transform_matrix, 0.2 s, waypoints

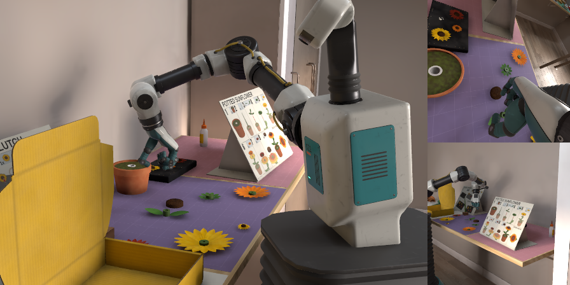R 386 -490 112, 29 6 -96, -91 -31 -29, 27, tips 16 18 107, 16 76 108, 6 44 74, -10 40 66, -21 40 59. Base. Camera 544 1040 573, -20 -95 -24, -98 21 2
matrix: 0.310 -0.907 0.286 0.386 -0.950 -0.307 0.058 -0.490 0.035 -0.290 -0.956 0.112; gripper: 0.027; thumb: 0.016 0.018 0.107; index: 0.016 0.076 0.108; middle: 0.006 0.044 0.074; ring: -0.010 0.040 0.066; little: -0.021 0.040 0.059
base: 0.000 0.000 0.000

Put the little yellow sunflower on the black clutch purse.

matrix: 0.309 -0.909 0.280 0.338 -0.951 -0.304 0.063 -0.407 0.027 -0.286 -0.958 0.072; gripper: 0.028; thumb: 0.015 0.017 0.107; index: 0.016 0.077 0.108; ring: -0.010 0.040 0.065; little: -0.021 0.040 0.058
base: 0.001 0.001 -0.001
